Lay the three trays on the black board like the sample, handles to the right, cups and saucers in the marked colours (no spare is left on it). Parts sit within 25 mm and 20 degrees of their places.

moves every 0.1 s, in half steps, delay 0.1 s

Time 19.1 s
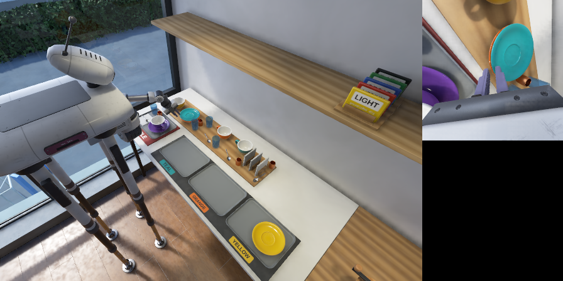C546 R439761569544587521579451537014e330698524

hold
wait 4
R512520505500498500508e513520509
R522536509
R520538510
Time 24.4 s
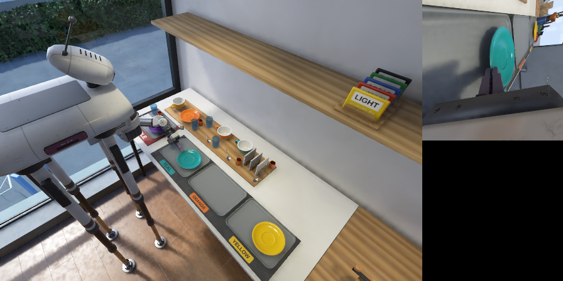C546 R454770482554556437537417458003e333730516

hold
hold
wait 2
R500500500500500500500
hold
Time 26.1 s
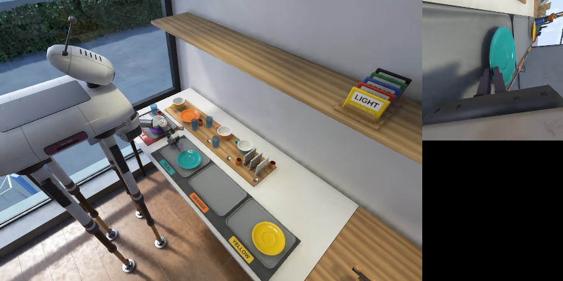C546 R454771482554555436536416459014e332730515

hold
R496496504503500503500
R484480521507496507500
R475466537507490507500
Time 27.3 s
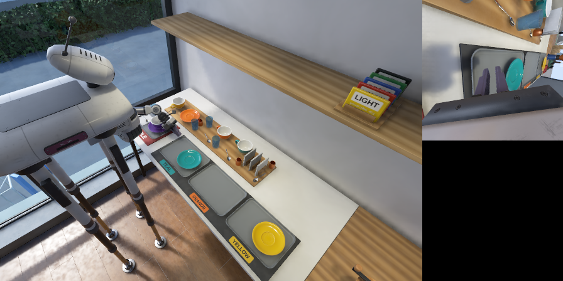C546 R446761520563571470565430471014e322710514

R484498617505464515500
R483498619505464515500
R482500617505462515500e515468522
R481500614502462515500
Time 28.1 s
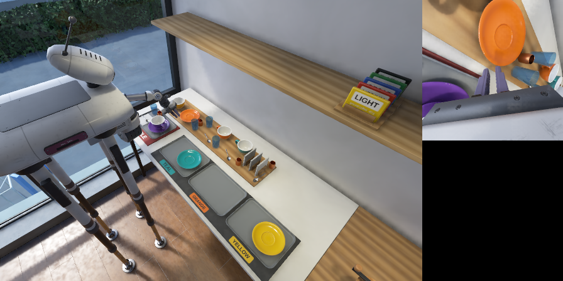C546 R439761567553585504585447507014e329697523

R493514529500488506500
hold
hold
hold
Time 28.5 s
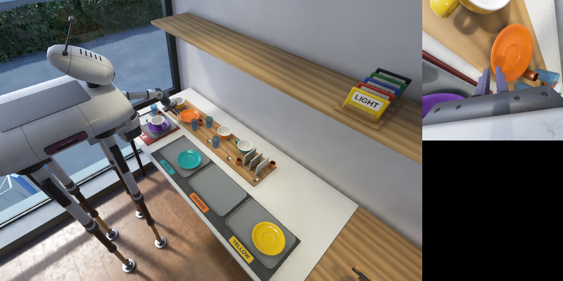C546 R437764575548587509586451516014e332696526

hold
R513520501500500500508
R524538503
R524538503
R514526502
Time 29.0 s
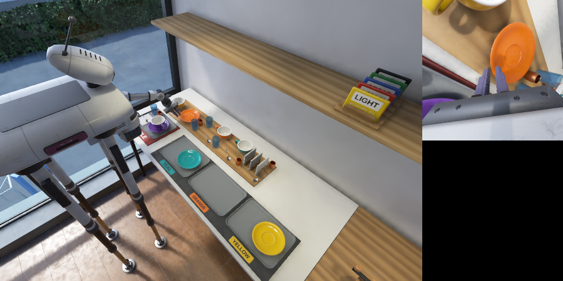C546 R441769575548587509586451516018e335698528

R507514501
hold
hold
hold
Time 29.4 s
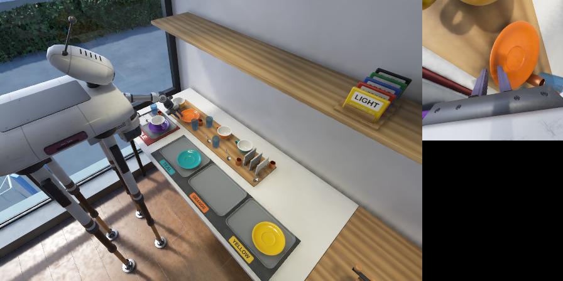C546 R442772575548587509586451516022e336700529

hold
hold
R500500500500500500478
hold
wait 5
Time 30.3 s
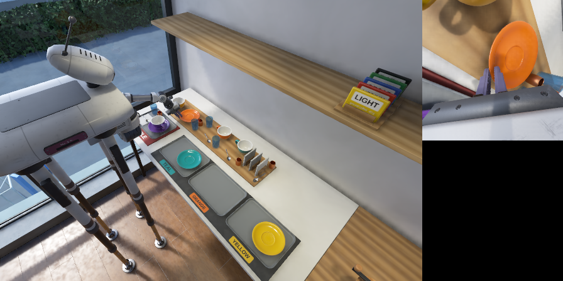C546 R442771575549587509585450515010e336699529

hold
R497502500500500500500
R499500501501500493500
R499496501502498483500
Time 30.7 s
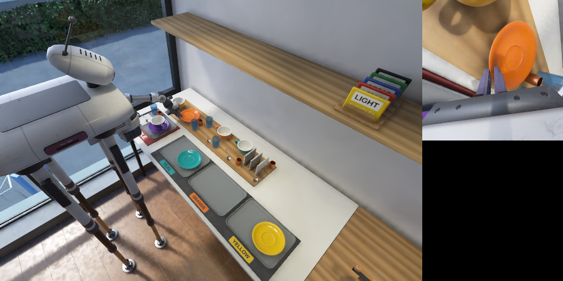C546 R442771575553585510583447514009e334701527

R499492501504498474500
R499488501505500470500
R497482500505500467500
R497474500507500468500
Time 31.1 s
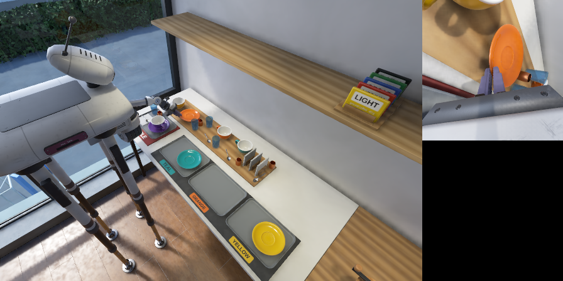C546 R443768575571570513568428512005e327713518

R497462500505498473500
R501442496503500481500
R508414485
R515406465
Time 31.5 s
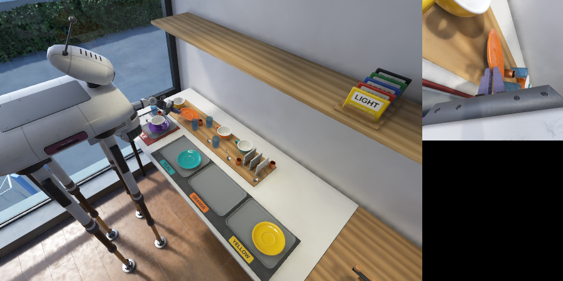C546 R443755574580558515557419510006e323716512

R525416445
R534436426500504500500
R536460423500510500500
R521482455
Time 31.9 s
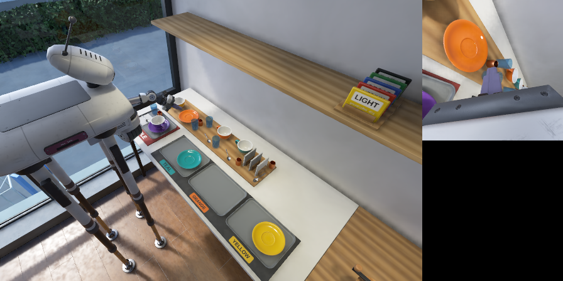C546 R450741560580559512558419508000e321705513

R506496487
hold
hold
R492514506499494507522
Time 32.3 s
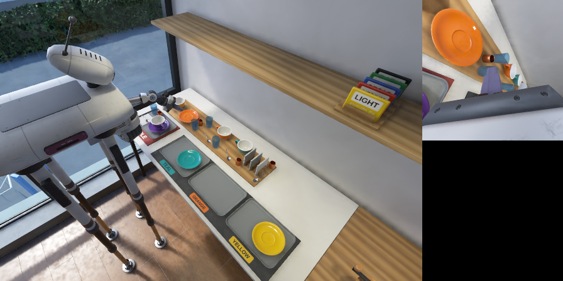C546 R451740558580559511558419508000e321705513

R485532514497488516500
R480544517496484523500
R474552520493482526500
R470554522492480527500
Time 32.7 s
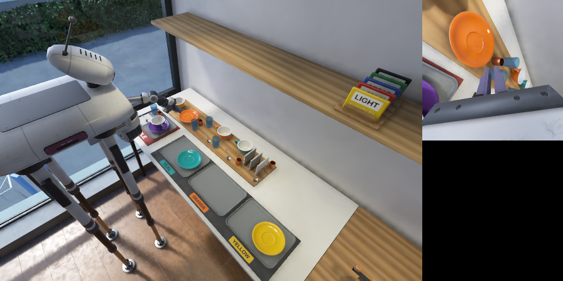C546 R446749562569570517568429517022e323697516

R470554522492480527500
R471552520493480526500
R474548517492482525500
R480538514491486519500
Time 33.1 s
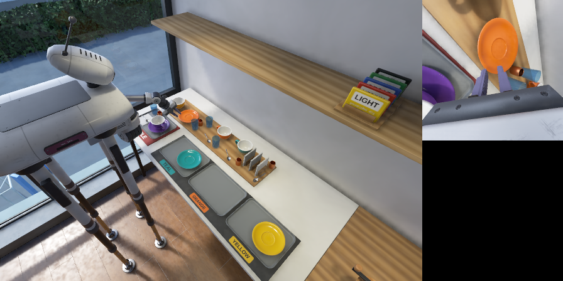C546 R440760566551583521577444532022e327691521

R485528511492488515500
R490516505
hold
R500500500
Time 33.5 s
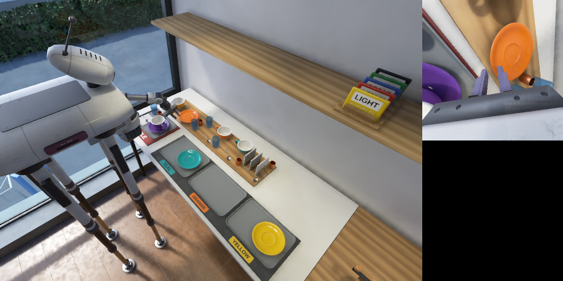C546 R437764567545587521579451537022e329690523

hold
hold
hold
R512520505
R520538510
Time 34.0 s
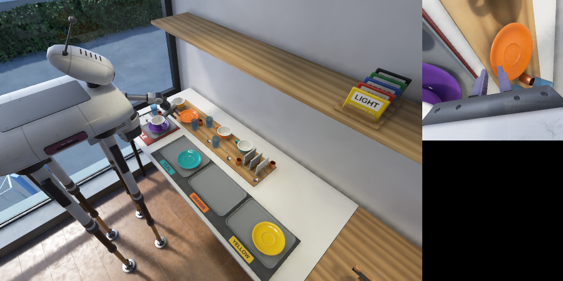C546 R438764568545587521579451537022e329690523

R520538510
R512526508
R507512504
hold
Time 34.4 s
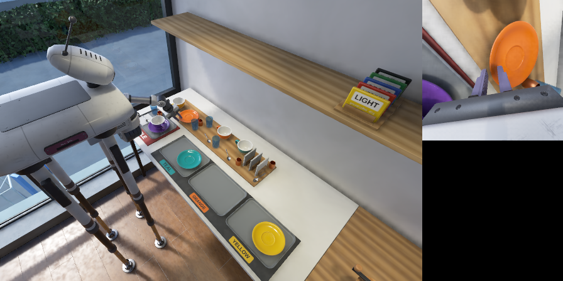C546 R442771569545587521579451537022e333695527

hold
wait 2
R500500500499500501478
hold
hold
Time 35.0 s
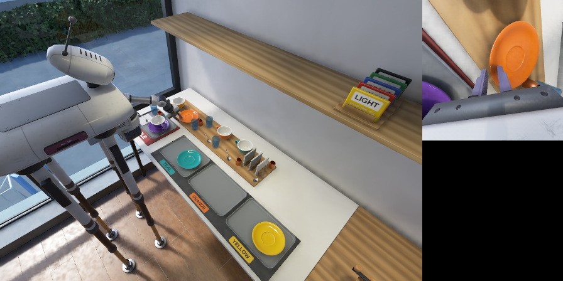C546 R442771570544587521579451538022e334695527

hold
hold
hold
R500504497501500501500
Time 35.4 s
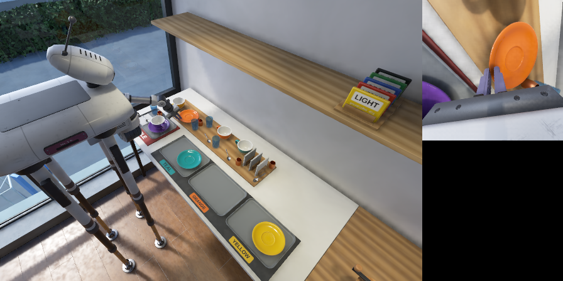C546 R442771570545587521578450538009e333695527

R499502499504500496500
R500500500506502490500
R500496500509502481500
R500490500513500474500
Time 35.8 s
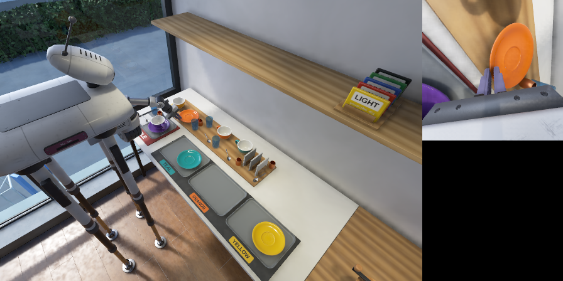C546 R442770570554580525573441534007e329699523

R497484500515500471500
R497478500515500471500
R497468500513502474500
R500456497510504480500
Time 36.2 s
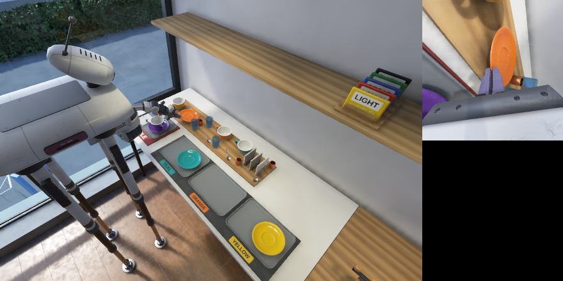C546 R442765570570564532558423527004e321707513

R505428491506514487500e485444492
R509404484502522494500
R518396468500526497500
R525404450500528497500
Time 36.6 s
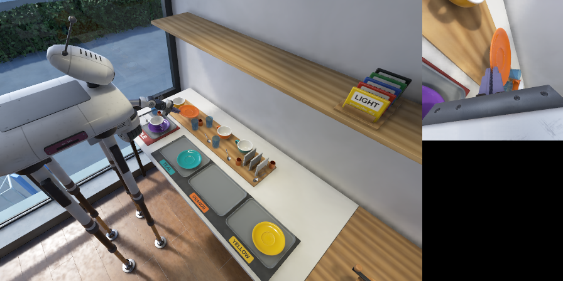C546 R443750567576559526556420519003e320696512

R533424430500528497500
R539446414501526499500
R545468404501526499500
R546486399500528497500
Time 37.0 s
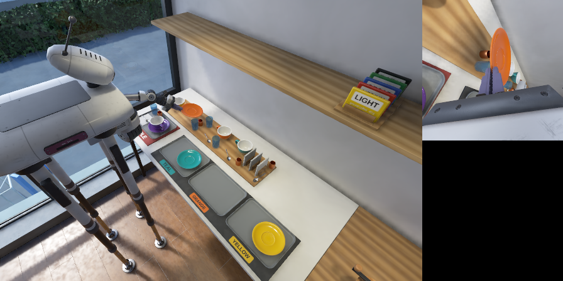C546 R452735549580559508559419505003e320689513

R546502399500528497500
R546510399499526499500
R546516399499526499500
R546518399500528500500
